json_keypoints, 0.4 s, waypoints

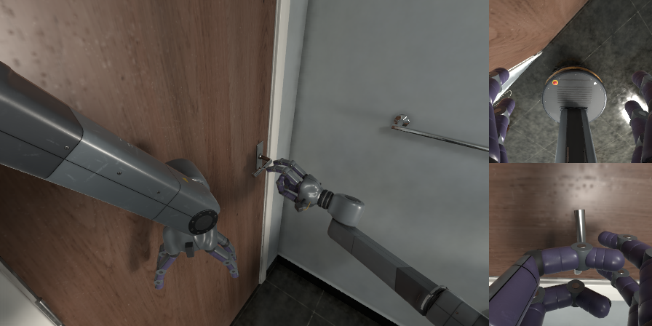R 802 -224 1004, 72 70 1, -5 4 100, 0, tips 22 35 125, 22 45 176, -22 45 176, -22 26 117. L 491 46 993, 0 0 -100, 0 -100 0, 151, tips 22 88 176, 22 -88 176, -22 -88 176, -22 88 176. Camera 137 -14 1540, 81 -13 -57, -16 -99 0
{"right": {"points": [716.4, -307.8, 1003.2, 802.9, -224.5, 994.1, 801.9, -223.7, 1014.1], "thumb": [22.1, 35.5, 124.5], "index": [22.1, 44.7, 176.0], "middle": [-22.1, 44.7, 176.0], "ring": [-22.1, 25.9, 116.7]}, "left": {"points": [490.9, 45.5, 1112.6, 491.5, -40.1, 992.5, 491.2, 131.2, 992.7], "thumb": [22.1, 87.6, 175.9], "index": [22.1, -87.7, 175.8], "middle": [-22.1, -87.7, 175.8], "ring": [-22.1, 87.7, 175.8]}}

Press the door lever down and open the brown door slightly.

{"right": {"points": [752.3, -256.1, 1003.7, 839.4, -173.6, 994.1, 838.2, -172.4, 1014.1], "thumb": [22.1, 35.5, 124.3], "index": [22.1, 44.4, 176.0], "middle": [-22.1, 44.4, 176.0], "ring": [-22.1, 26.0, 117.4]}, "left": {"points": [447.2, 22.1, 1112.6, 447.2, -63.4, 992.5, 447.2, 107.9, 992.7]}}
